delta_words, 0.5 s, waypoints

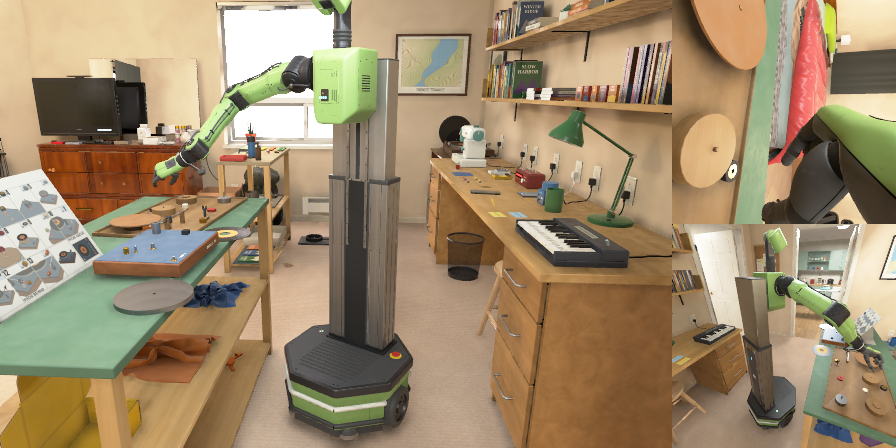R -689 352 1839, -43 66 61, -80 3 -59, 29, tips 15 17 124, 15 77 126, 6 44 75, -10 40 66. Base. Camera 475, 0 27 96, 100 0 0

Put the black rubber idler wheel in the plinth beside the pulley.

R left 51 down 76 away 21 tipnear 3 ccw 19 tipright 3t500500500i500500500m500499500r500500500 B500500500
